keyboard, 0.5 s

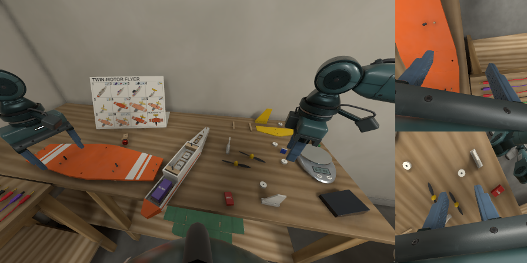R 271 284 272, 1 100 -1, -50 0 -87, 42. L -403 301 276, 0 100 0, -50 1 -87, 85. Base. Head 0 38. Camera 496, 0 62 79, 100 0 0

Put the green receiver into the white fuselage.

B -1 -81 7.9
